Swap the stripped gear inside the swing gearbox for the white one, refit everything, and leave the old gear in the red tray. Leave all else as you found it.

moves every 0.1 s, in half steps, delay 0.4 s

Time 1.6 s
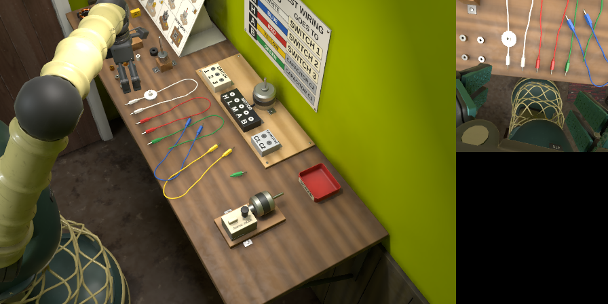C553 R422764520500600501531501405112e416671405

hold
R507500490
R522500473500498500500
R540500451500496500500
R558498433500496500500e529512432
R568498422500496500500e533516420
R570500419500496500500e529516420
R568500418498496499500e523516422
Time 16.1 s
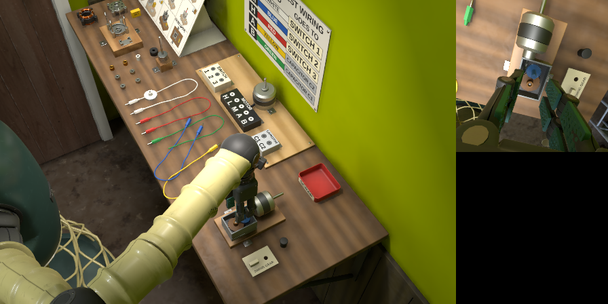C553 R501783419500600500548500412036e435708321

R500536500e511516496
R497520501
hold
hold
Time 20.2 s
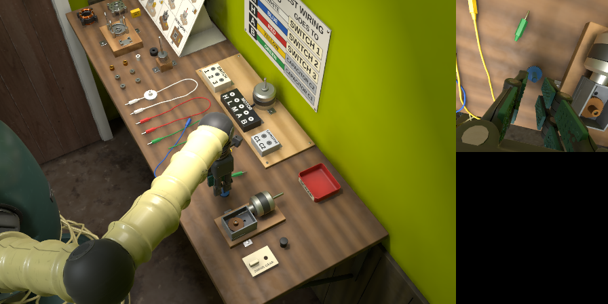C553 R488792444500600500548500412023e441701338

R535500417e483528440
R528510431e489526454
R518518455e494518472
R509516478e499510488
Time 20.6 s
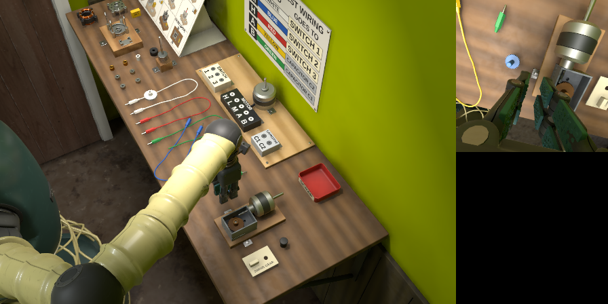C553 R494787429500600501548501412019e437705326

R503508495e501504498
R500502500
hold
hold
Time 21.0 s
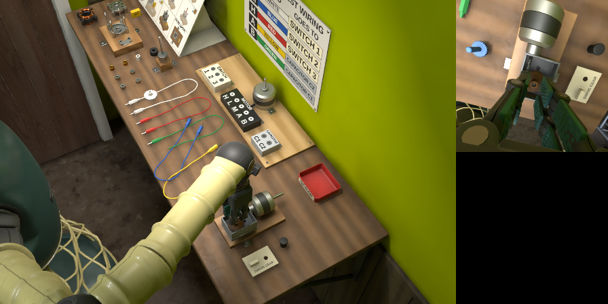C553 R499790418500600501548501412019e435710319

R499514502
R499526502
R502528501
R500522500
hold
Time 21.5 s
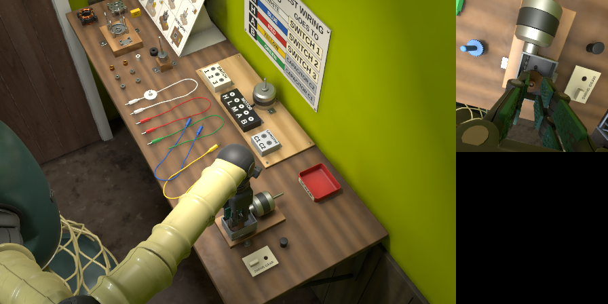C553 R499791418500600500548500412019e435710319

R499502502
R499500502500500500481
hold
hold
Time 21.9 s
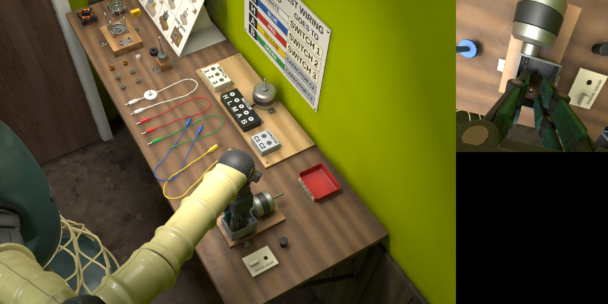C553 R499797418500600500548500412019e436711319

R500498500
hold
hold
R500488500
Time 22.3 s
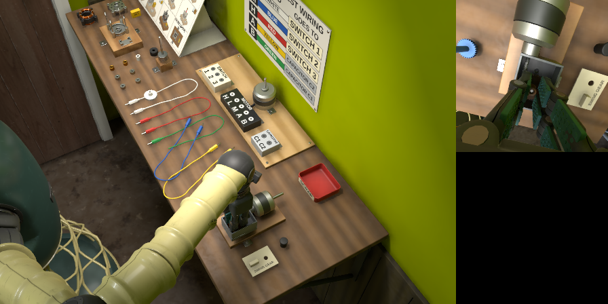C553 R499797418500600500548500412010e436711319

R500474500
R502464501e495494497
R504462504e496492503
R521462515e505488521
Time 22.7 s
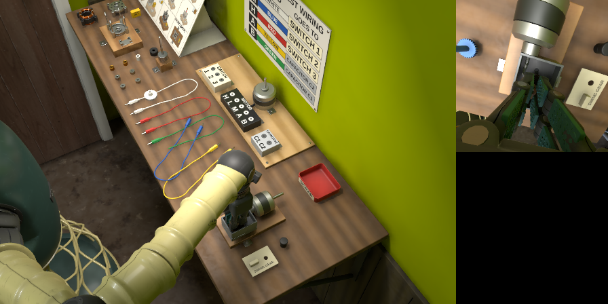C553 R499796418500600500548500412007e436711319

R544464529e520486541
R569474546e535488564
R584486555e546494579
R591494559e550500583
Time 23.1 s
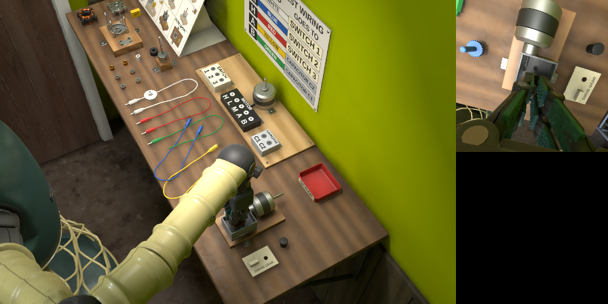C553 R500789418500600500548500412007e436709321

R593498560e551506586
R591502559e549514585
R592508557e548520587
R592510557e547526589
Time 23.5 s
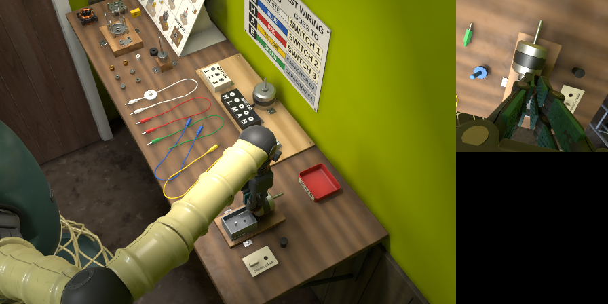C553 R516784428499600500548500412007e445708337

R591514559e547532593
R589520558e545538594
R585526554e540544589
R565530539e531540567
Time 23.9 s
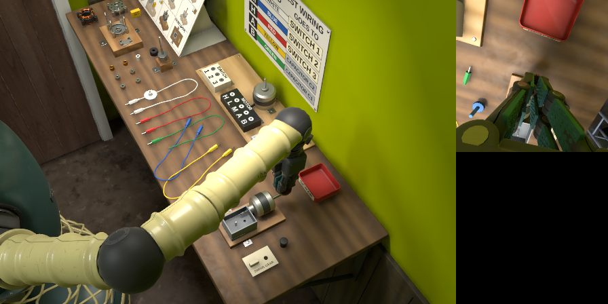C553 R536784441499600500548500412007e456712357

R541530525e521530542
R519518512
hold
hold
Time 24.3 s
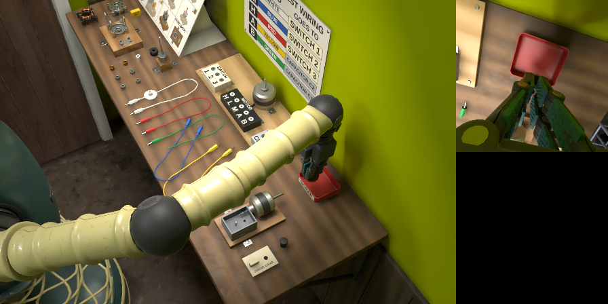C553 R555789453499600500548501412007e466721376

hold
hold
hold
R499514497
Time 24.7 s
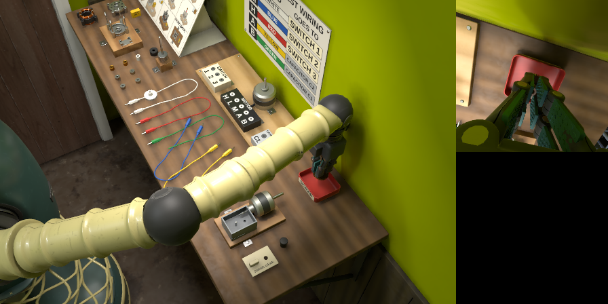C553 R559792455500600500548500412007e467723379

R500530496
R502536496
R500530500
R497526501
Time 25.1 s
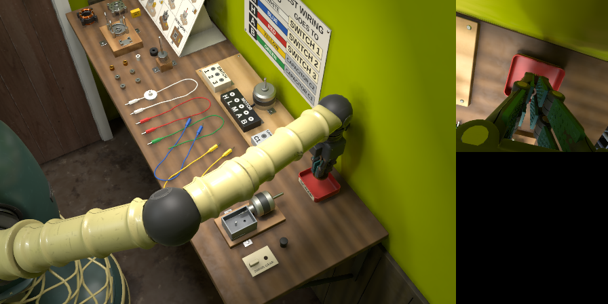C553 R559794455500600500548500412007e467723379

R497526501
R500520500
R500512500
R500504500e503508495
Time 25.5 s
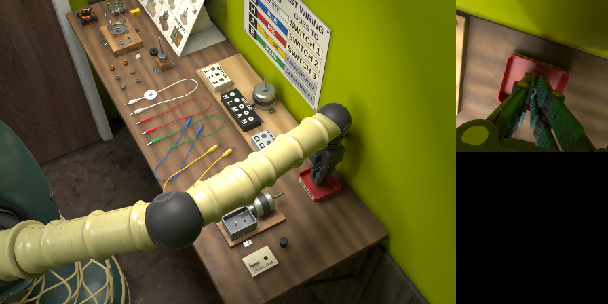C553 R559801454500600500548500412007e468726378

hold
hold
hold
R499500502500500500517
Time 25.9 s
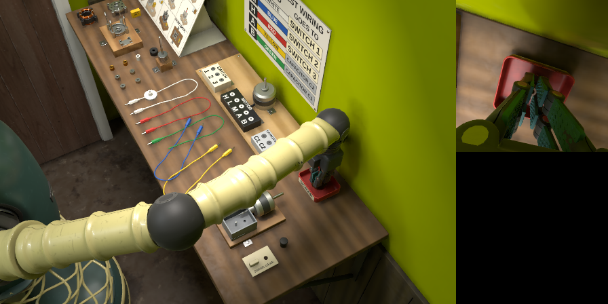C553 R559804454500600500548500412007e469727378

hold
hold
hold
R499500502
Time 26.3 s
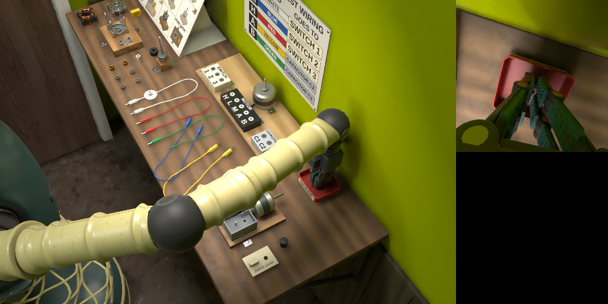C553 R559804454500600500548500412008e469727377

R499488502
R494472504500500500538
R476460517
R453458532
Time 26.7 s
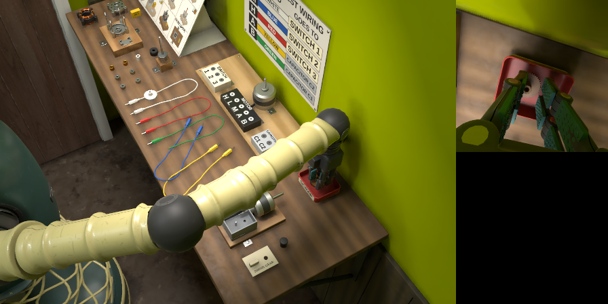C553 R559804454500600500548500412024e469727377

R431466548e480462499
R418472557e479462501
R411480563e479462507
R408482564e479462512
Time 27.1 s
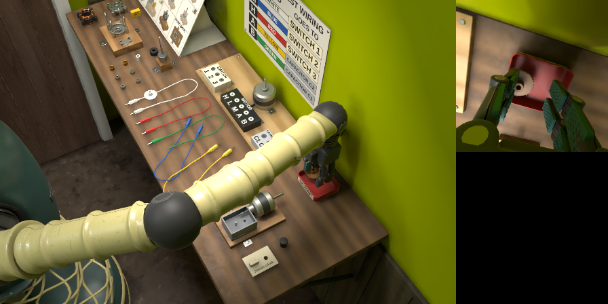C553 R554797458500600500548500412063e466722377

R408486564e479466514
R408488564e479468519
R407490565e479468523
R407490565e482470527
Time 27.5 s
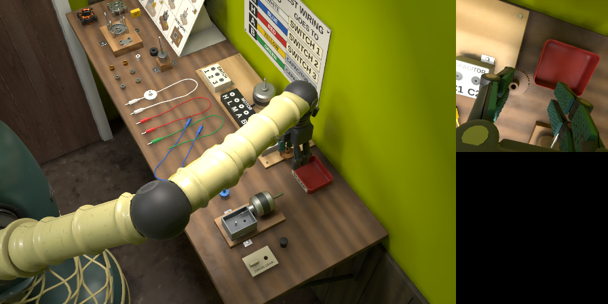C553 R535792471501600500548500412062e461713379

R408492564e480472530
R408494564e481474533
R410494564e481476538
R410494564e479476541
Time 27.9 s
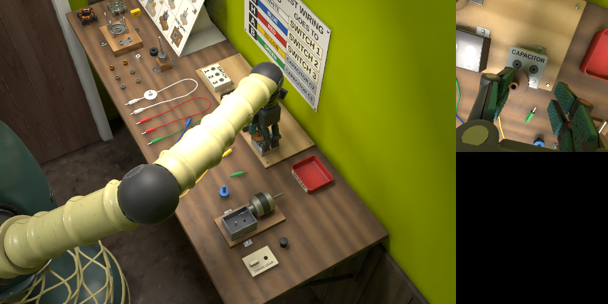C553 R514790485501600500548500412062e456706384

R408498564e480478544
R408498564e479478546
R408500564500500500500e478480549
R410500564e476482553
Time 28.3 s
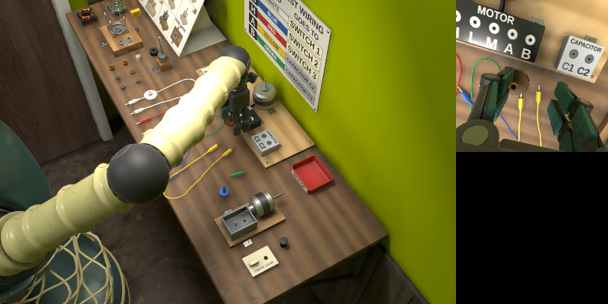C553 R494789500500600500548500412062e452700392

R409500566e475484555
R408502564e475484555
R408506564e474486556
R408508564e472490560
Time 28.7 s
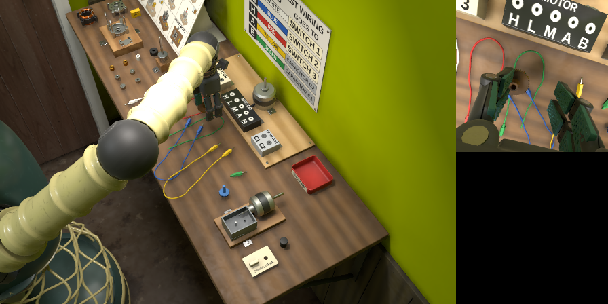C553 R474788514501600500548499412062e446695403

R408510564e471492564
R411512563e469494563
R411516563e470498565
R417522559e471502564
